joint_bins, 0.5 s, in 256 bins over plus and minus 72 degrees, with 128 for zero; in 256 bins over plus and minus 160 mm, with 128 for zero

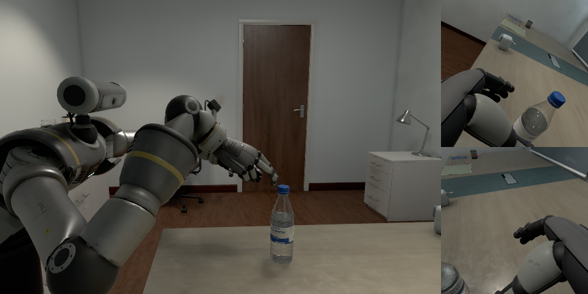R joints 104 52 -29 120 -124 97 -84, 725 -216 293, 33 54 -77, 80 -59 -7, 81, tips 13 -11 103, 20 89 104, 5 90 105, -9 34 55, -18 33 51. L joints 127 52 -85 123 -144 45 -39, 742 33 224, 27 -88 -40, -93 -34 12, 81, tips 13 10 103, 18 -89 104, 3 -89 105, -11 -90 102, -24 -88 86. Torso joints 80. Camera 626 -847 466, 4 98 -17, 100 -5 0

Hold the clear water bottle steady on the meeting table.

171 99 72 91 124 140 123 255 128 128 128 128 128 128 128 128 128 128 128 128 128 128 128 109 119 131 100 117 89 118 255 128 128 128 128 128 128 128 128 128 128 128 128 128 128 128 128
